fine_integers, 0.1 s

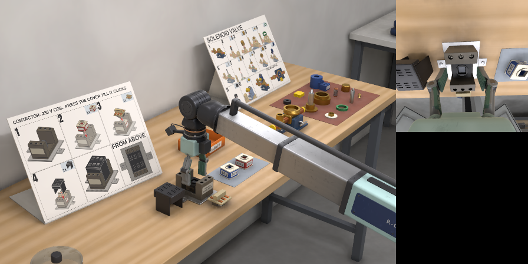R 572 -624 56, 0 0 -100, -73 -68 0, 63. Base. Camera 846 1037 1003, -15 -89 -43, -99 16 2
57165,-62419,5564,28810,-12504,-64,6330,0,0,0

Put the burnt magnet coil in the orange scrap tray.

57165,-62420,3464,28804,-12500,-34,6332,3,-1,0
